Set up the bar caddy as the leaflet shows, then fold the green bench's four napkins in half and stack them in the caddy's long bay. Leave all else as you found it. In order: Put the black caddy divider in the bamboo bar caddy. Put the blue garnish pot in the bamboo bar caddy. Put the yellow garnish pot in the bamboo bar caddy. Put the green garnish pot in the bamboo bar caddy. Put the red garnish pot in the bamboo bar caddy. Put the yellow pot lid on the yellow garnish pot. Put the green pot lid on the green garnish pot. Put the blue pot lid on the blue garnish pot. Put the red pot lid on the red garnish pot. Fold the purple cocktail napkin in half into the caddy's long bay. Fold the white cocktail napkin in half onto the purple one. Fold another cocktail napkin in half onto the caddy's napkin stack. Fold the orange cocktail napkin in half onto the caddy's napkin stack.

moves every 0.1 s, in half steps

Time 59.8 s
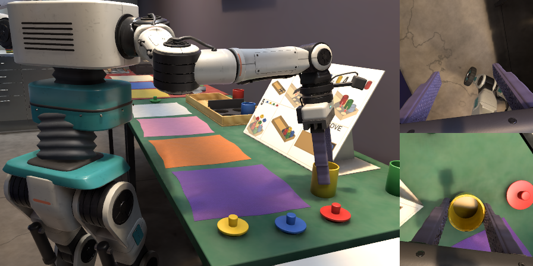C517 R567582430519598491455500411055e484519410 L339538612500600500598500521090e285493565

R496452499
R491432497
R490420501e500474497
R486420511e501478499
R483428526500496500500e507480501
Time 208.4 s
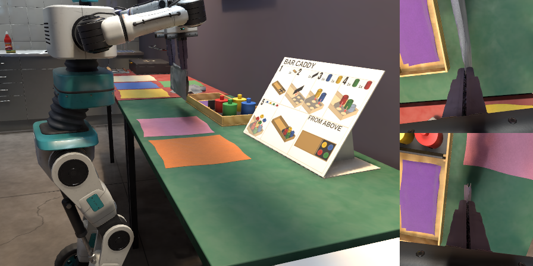C517 R480544622509600503406509468002e488490547 L465544666509600503406510468002e393494700

R554494514503500491500 L554496514503500494500
R554498514503500491500 L554500514503500491500e520494489
R552500515503500491500 L552500515503500491500
R552502515501500493500 L554500517503500491500
R555502515503500494500 L554504514501500493500
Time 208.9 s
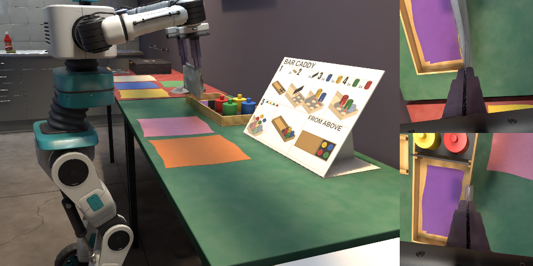C517 R495544626515599505407516468002e488489548 L480544670515599505407516468002e401493696

R555502515504500493500 L555502515503500491500
R554502514503500491500 L555500515504500493500
R554502514501500493500 L554500514504500493500
R555502515501500493500 L554502514501500493500
R555502515504500493500 L555502515501500493500
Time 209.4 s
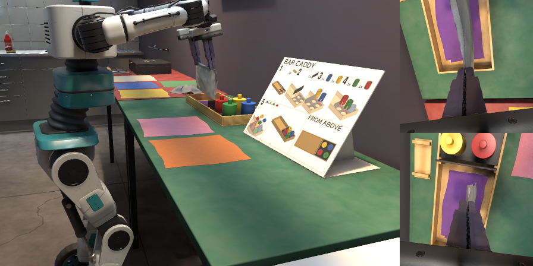C517 R510544630521598507408522469002e487490551 L495544674521598507407522469002e409494690

R554500514504500493500 L555502515503500491500e525496477
R554502514503500491500 L554502514503500491500
R552502515503500491500 L552502515503500491500
R550508515501500493500 L551508514504500493500
R548514514503500494500 L548512514503500494500
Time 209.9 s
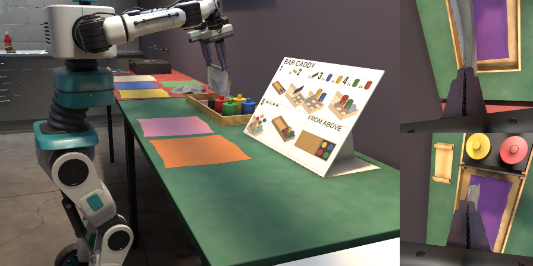C517 R525545634527596509409528469002e485492556 L509546678526596509409528470002e417494683

R544522512503500494500 L544522512503500494500
R540528514 L538530513
R533530513 L534530511
R527528510500500497500 L527526510500498497500
R520522506 L520522506
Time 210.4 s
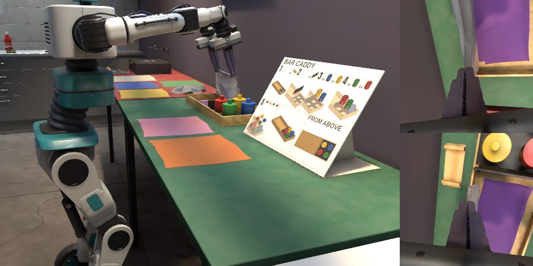C517 R533552637529595509410530469002e483496562 L518552681528595509410530469002e424498675

R513516504501500499500 L513516504501500499500
L507508501
R501502501 L501502501501500499500
hold
hold
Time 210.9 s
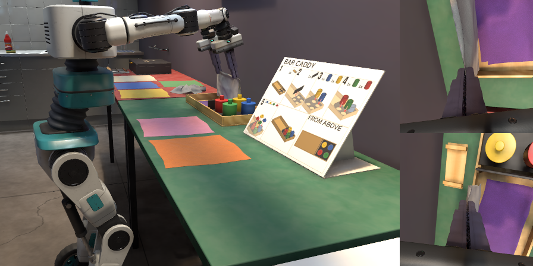C517 R535554637529595510410531469002e482497563 L520554682529595510410531470002e425500674

R500500500
hold
hold
hold
hold
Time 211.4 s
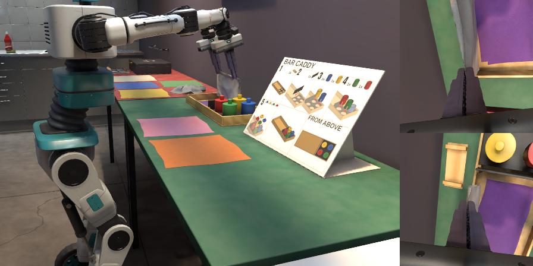C517 R535554637529595510410531469002e482497563 L520554682529595510410531470002e425500674

hold
hold
R499506499 L499506499
R496512499 L497512497
R496518499 L496518496499500499500
R497522497 L496522496
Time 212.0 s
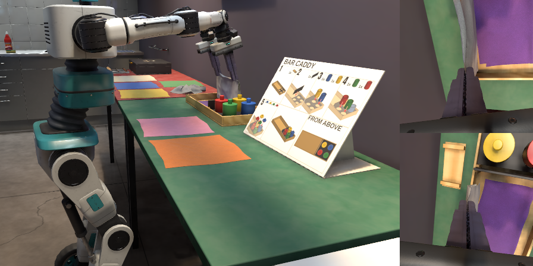C517 R535557637529595510410531469002e483498562 L519557681530595510410531469002e424501675

R497526497 L497524500
R499526499 L497526500
R496524499 L496526499
R491522497501500499500 L491522497
R487520496 L487520496e486502517
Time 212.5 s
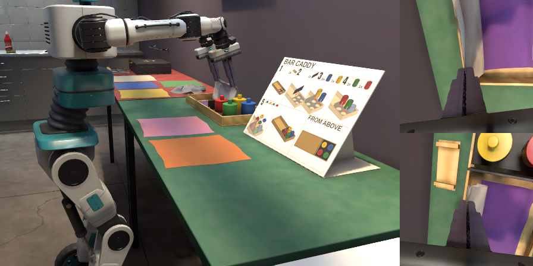C517 R533564636530595510410532470002e485502560 L517564680530595510410532469002e423504678

R486518494500500497500 L483518494501500499500
R483518494 L482516493
R482516493 L480518494499500499500
R482516493501500499500 L479518493
R479518493 L480516492
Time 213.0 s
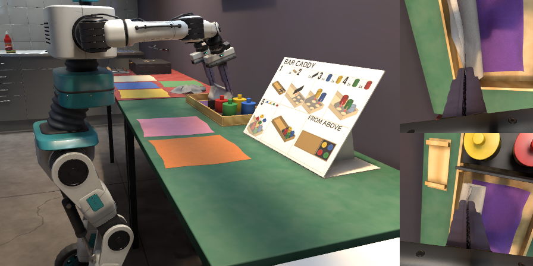C517 R528569634532594511411534470002e487503555 L512569679531594510411533469002e417506684

R479518493 L482514493501500499500
R479516493 L480516494
R482514493 L479516493
R482514493 L479516493
R480516494501498499500 L477516492
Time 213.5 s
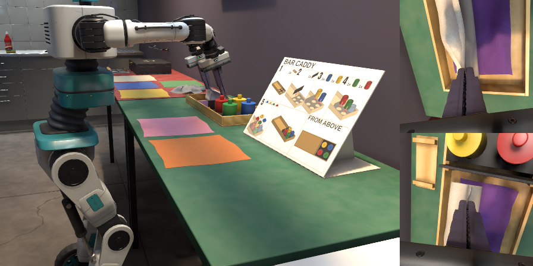C517 R523573633532594511411534470002e489505551 L507573677532594510411534470002e413508689

R480516494 L479516493500498500500
R479516493499500499500 L482516493
R480516492 L480516494500500497500
R482516493501500499500 L479516493
R480516494501500499500 L479516493
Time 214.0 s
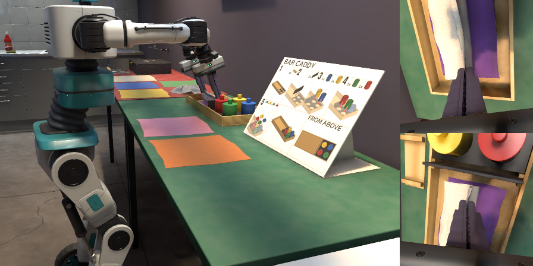C517 R517577631534593512412536469002e490506548 L501577675534594511412535469002e408510693

R480518494 L480516492500500500500
R482516493 L480516494
R482516493501500499500 L480516494501500499500e489498509
R480516494 L482516493
R483514494500500497500 L484514493500500497500
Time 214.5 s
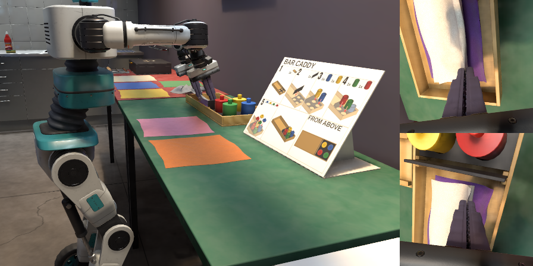C517 R512582629535593512412537470002e491508547 L496582673535593512412536469002e404510695

R486512494 L486514494
R490510496 L489510497
R491506497 L493506499
hold
L499500499501500499500
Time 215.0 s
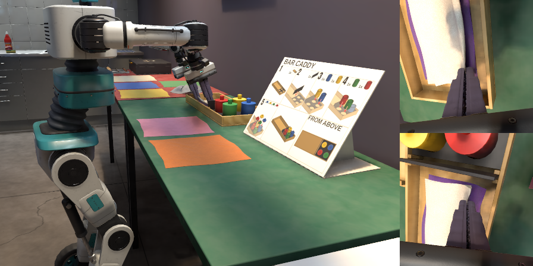C517 R509584628535593512412537470002e491509546 L494584672535593511412537469002e402512696

hold
R500500500501500499500 L500500500
hold
hold
R500500500500500500514 L500500500500500500514
hold
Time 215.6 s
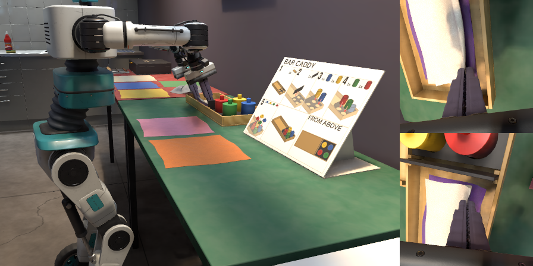C517 R510584628536593513413538470002e491509546 L494584672536593512413538469002e402512696

hold
hold
hold
hold
hold
hold
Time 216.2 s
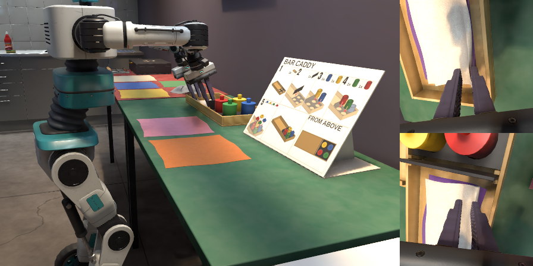C517 R510584628536593513413538470016e491509546 L494584672536593512413538470016e402512696

R491486497 L491484497
R483468494499500501503 L483468494
R474452492 L476452493500500503500
R469446489499500504507 L470448490500500506506
R465448479497500509500 L466448480499500507500
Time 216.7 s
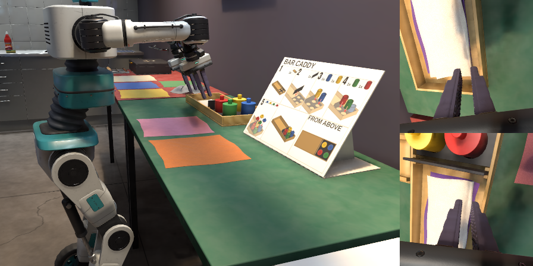C517 R504575626534593512412536469016e491504544 L489575670534593512412536470016e399507698

R462456468496500510514e503468480 L460456472496500510513
R457472455494500511500 L459470456496500513500
R457484444494500514507 L457484444494500514507
R459490437496500516500 L459490437496500516500e521484487
R459492434494500514505 L459492437496500516505e524484484
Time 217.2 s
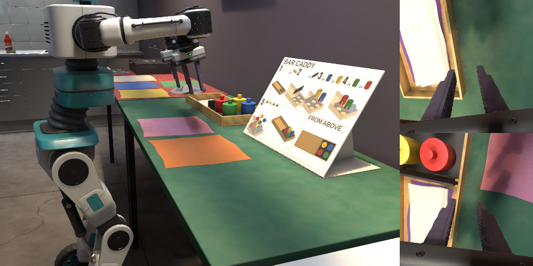C517 R492566611522597508408524468042e493499534 L476567656522597508408524468041e401502697

R461498434494500514500 L464496434494500514500e525490483
R467502434494502514500 L470502434496500513503
R476506431494502511500 L477506429496502510500
R480512427496502510505 L481510428496504510503
R483514427497504509500 L485514429497504509500
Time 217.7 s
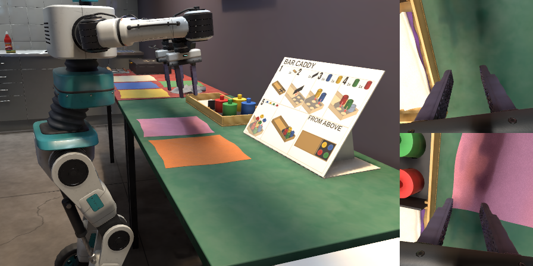C517 R484568592512599504406513469047e494500518 L469568637512599504406513469047e409502691

R485516427496504507503 L490514428497502509500
R485516427496502507500 L490516428497502509500
R485516427497502509500 L490516428497504509505
R485516427497504509500 L488516427497504506500e537504460
R485516427496504507505 L490514428497502506503e537500455
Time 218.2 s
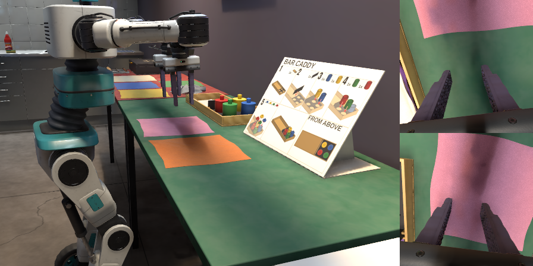C517 R480572572505600502404506471055e490504499 L466572617506600502404506471055e421503680

R487514428496502507500e473506428 L490514428497502509500
R487516428497502509500 L491518429497504509500
R488526435 L491526435497502506500
R491538441497502503500 L494536443
R497540455 L497540455
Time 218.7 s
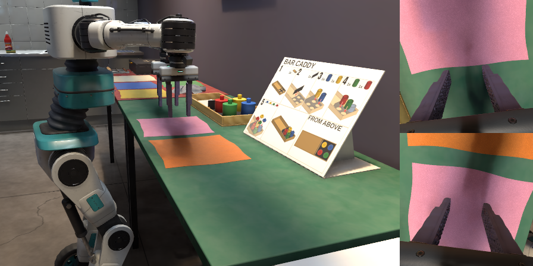C517 R477580554501600500404501473055e481507480 L464580599500600500404500473055e430507667

R500538466499500501500 L500540466
R500532475 L500532475
R500524483 L501522484
R501512490 L500512492
L500504497
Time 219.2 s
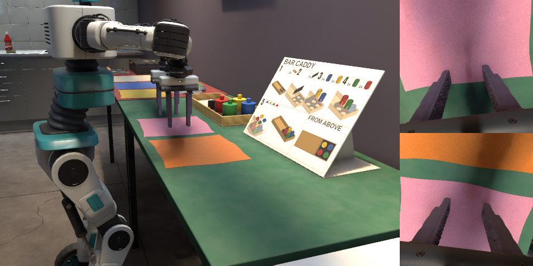C517 R477586549500600500404500473055e477510474 L464586594500600500404500473055e432511662

R500500500
hold
L500500500
R500504500 L500504500500502500500
R500510500 L500508500
R500514500500502500500 L503514500
R500516500 L503516500500502500500
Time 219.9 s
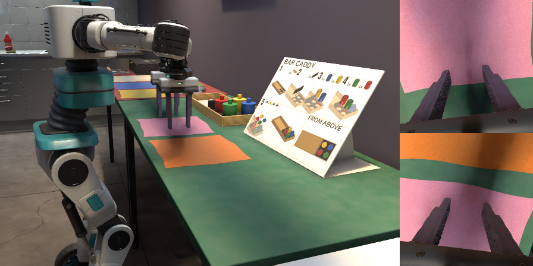C517 R477588549500600500404500473055e477510475 L464588594500600500404500473055e432512662

R500518500 L501518501
R500518500501502501500 L500518500
R500514500 L501514499
R500508500 L501506499500502500500
R500504500 L501506499
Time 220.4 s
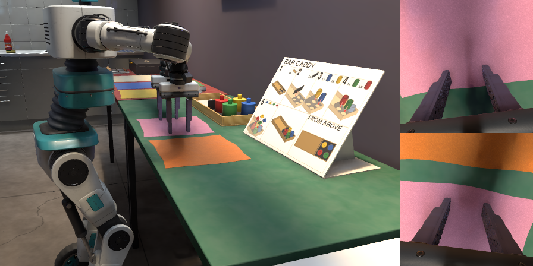C517 R477592549500600500403500475055e477512475 L464591594500600500403500474055e432514662

R500504500500500500500 L501506499499500501500
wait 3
R500506500500500500494 L501506499499502501494
hold
R500506500500500500493 L501506499499500501494
R500506500500500500504
hold
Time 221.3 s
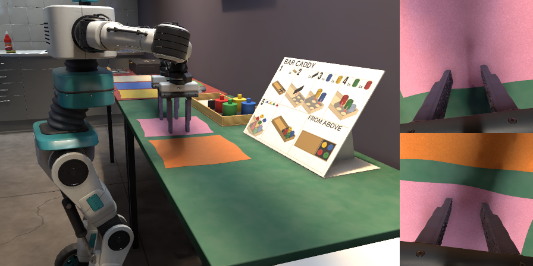C517 R477592549500600500403500474049e477512475 L465591594501600500403501475049e432514662

hold
R501506499500500500494 L499506499499500501493
hold
R501506499500500500493
L499506499500500503504
hold
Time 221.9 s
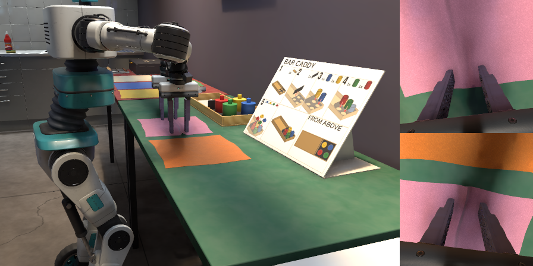C517 R477592549500600500403500474043e477512475 L465591594501600500403501474043e432514662

hold
R501506499500500500493 L497506500499502501494
hold
hold
hold
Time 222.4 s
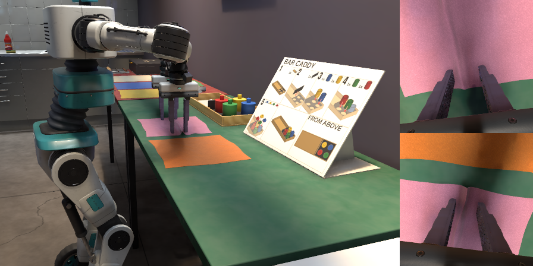C517 R477592549500600500403500474037e477512475 L465591594501600500403501475043e432514662

hold
hold
R501506499500500500494 L497506500500500503493
hold
hold
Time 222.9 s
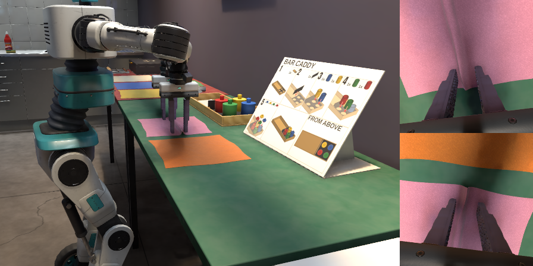C517 R477592549500600500403500474037e477512475 L465591595501600500403501475031e432514662

hold
hold
hold
R500506500500500500492 L496506499499500501494
hold
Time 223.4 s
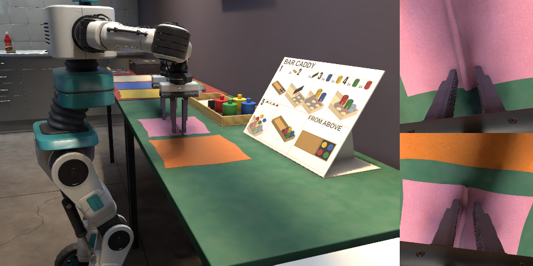C517 R477592549500600500403500474024e477512475 L465591594501600500403501475031e432514662

L497506500500500503494
hold
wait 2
R501506499500502500494 L496506499499500501493
hold
R501506499500500500500
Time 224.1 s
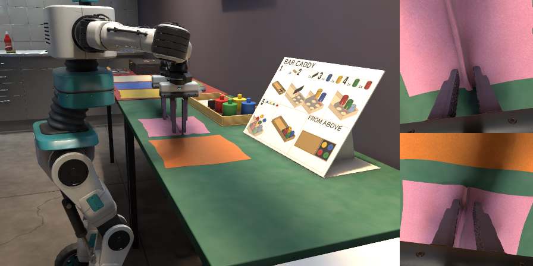C517 R477592549500600500403500475024e477512475 L465591594501600500403501475025e432514662

hold
L497506500500500503490
hold
L497506500499500501509
hold
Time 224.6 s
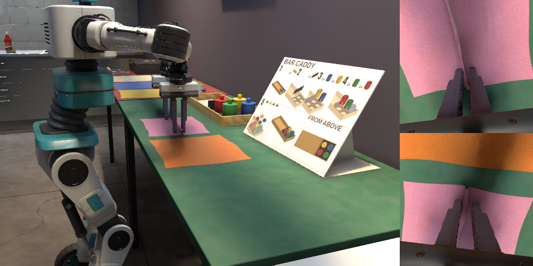C517 R477592549500600500403500474019e477512475 L465591594501600500403500475011e432514662

hold
hold
hold
hold
R501506499500500500493 L504506501501500501493
hold
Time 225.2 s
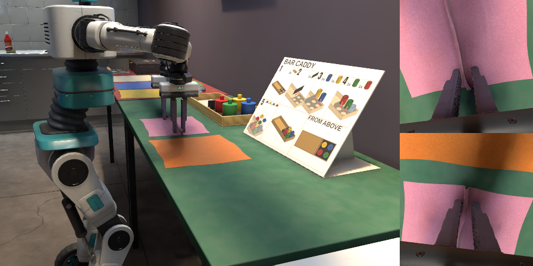C517 R477592549500600500403500475019e477512475 L464591594500600500403500475019e432514662

hold
hold
R501506499500500500495 L500506500500500500495
hold
L497506500499500501503
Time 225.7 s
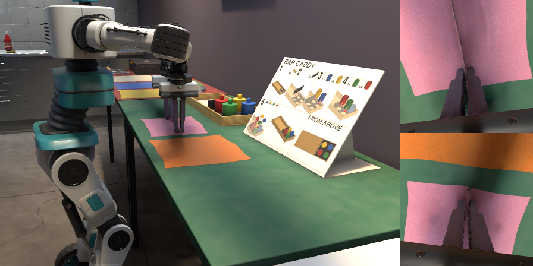C517 R477592549500600500403500474008e477512475 L465591594500600500403500475005e432514661

L497506500499500501495
hold
hold
hold
hold
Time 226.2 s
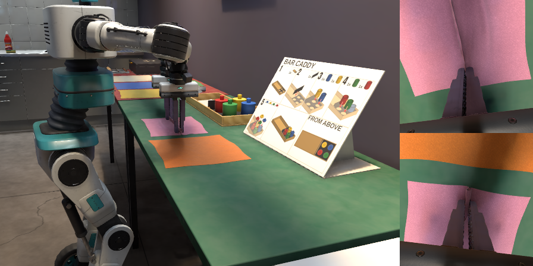C517 R477592549500600500403500474008e477512475 L465591594500600500403500475002e432514662

hold
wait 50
R500490500 L497490500
R500474500 L499476499
R500458500 L501458501
R501448501 L501448501
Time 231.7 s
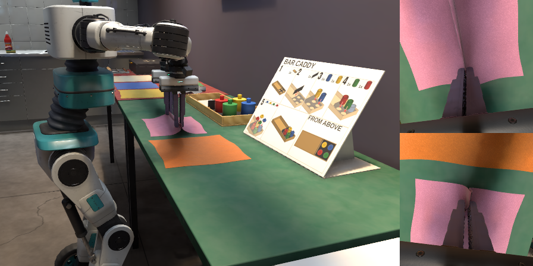C517 R477585549500600500403500474007e476510474 L465585594500600500403500475002e432512662

R501444504e503476503 L503442503e501484501
R503440506e504482501 L501440504e499464501
R503440506e504478507 L503440506e499456501
R503440508 L504440507e497462503
R503442511 L504444513
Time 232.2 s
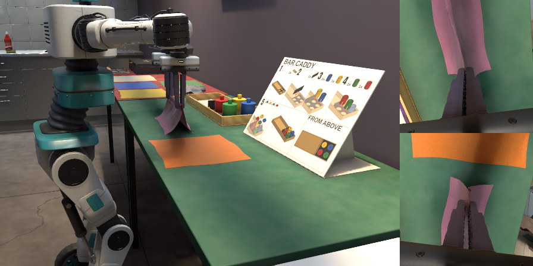C517 R478570550500600500403500474007e477504475 L465570595500600500403500475002e431503663

R503446514 L504448516
R504452521 L504454521
R506460528 L503460528
R506468537500498497500 L502468538501498499500
R504474544 L502474544
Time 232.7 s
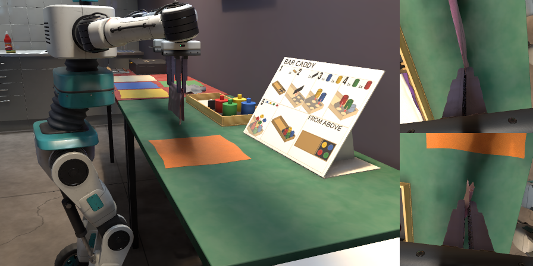C517 R479557558501600500404501474007e482499482 L466557604501600500403501474002e429497668

R503480551500498497500 L503480551500498497500
R503486557 L502488555500498497500
R503490559503498497500 L500490559503498497500
R505490561503498497500e519482555 L502490561
R505490561501498496500 L502490561501498499500e468492538
